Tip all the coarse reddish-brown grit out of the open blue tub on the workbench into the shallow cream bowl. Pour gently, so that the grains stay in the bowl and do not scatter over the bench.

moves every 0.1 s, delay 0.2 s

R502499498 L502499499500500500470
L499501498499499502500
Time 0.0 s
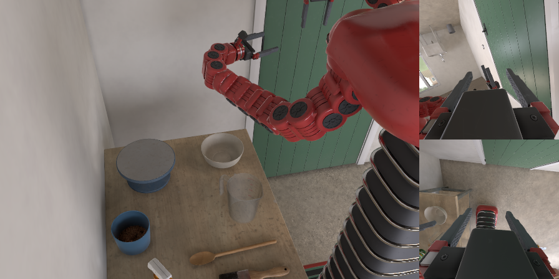C544 R604687605500600500598500521080e632624565 L560693588583507555448476582080e526693506

L494504498498499504500
L486510497496497509500
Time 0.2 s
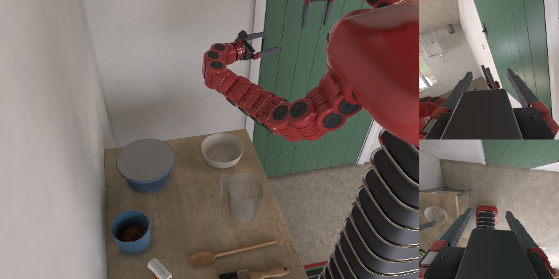C544 R604687605500600500598500521080e632624565 L560693588583507555448476582080e526693506

L479516497494496513500
R503500497 L472521496492494517500
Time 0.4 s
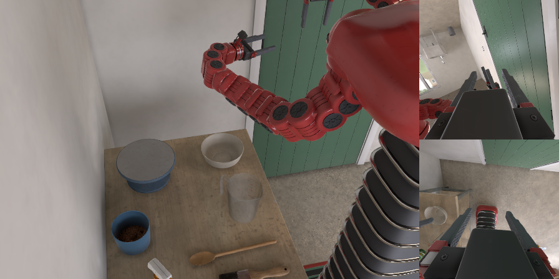C544 R604686605500600500598500521080e632623565 L558695588582510556448476582052e526692506

L469523495491494519500
L466524493491494520500
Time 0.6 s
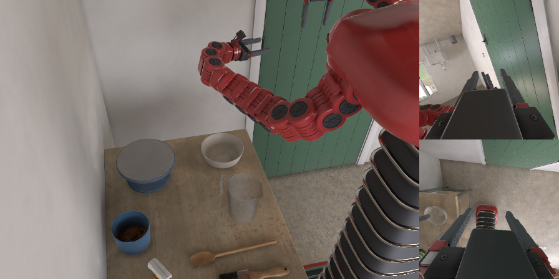C544 R604687605500600500598500521080e632623565 L554698588579520558447475581050e524690505

L464525492490494520500e492481496
L463525492490494519500e496487499
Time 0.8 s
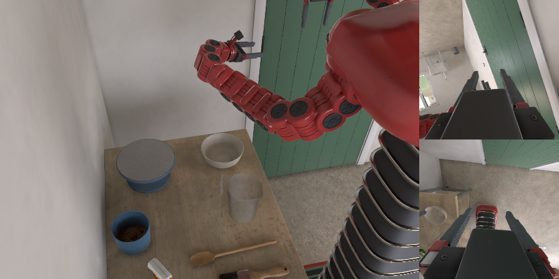C544 R604687605500600500598500521080e632624565 L549702587575530559447473581050e522686503

L462524492491494519500e499493503
L462525490491494519500e500494503
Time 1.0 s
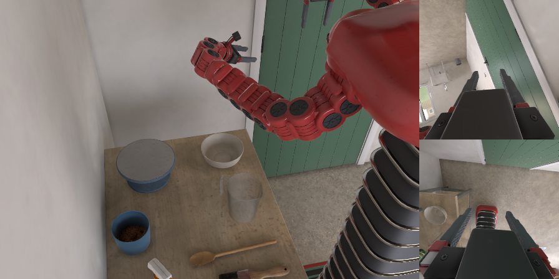C544 R604687605500600500598500521080e632624565 L540708585566546559448471580050e520682502

L460524489491493520500e502492502
L459524487490493520500e503493504
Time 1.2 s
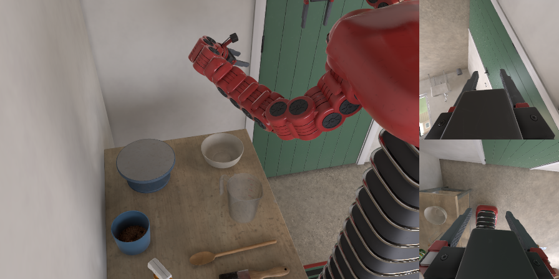C544 R604687605500600500598500521080e632624565 L533713584558557558448470580050e520680502

L458524486490494520500e505497507
L457524484491495519500e508506511
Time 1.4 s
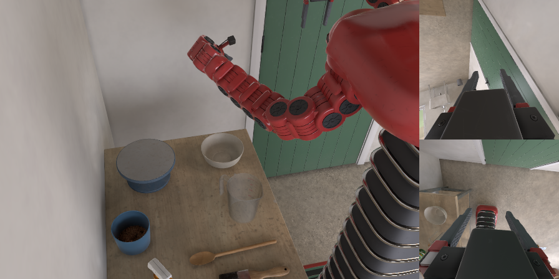C544 R604687605500600500598500521080e632624565 L525718582548567557449468580050e520679502

L456524481491495519500e512511514
L456525476490495519500
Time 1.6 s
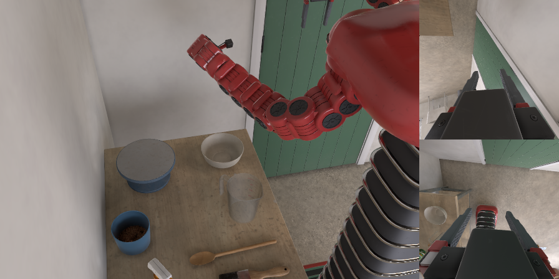C544 R604687605500600500598500521080e632624565 L517722579537576554450467580050e521679503

L455524473490495519500e512511511
L455522468491495518500e512515510
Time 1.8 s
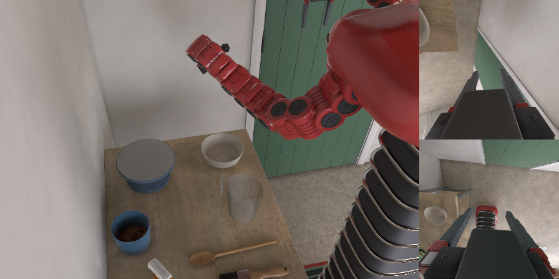C544 R604687605500600500598500521080e632624565 L508727575526582550451466580050e523681505

L457521463491495518500e512515509
L457520457490496517500e511512502
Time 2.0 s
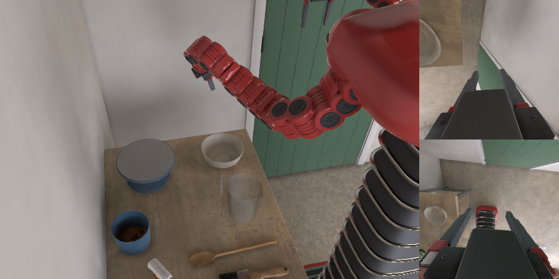C544 R604687605500600500598500521080e632624565 L499732570514588546453465581050e525682506

L459520454490497517500e510512500
L461517449491498516500
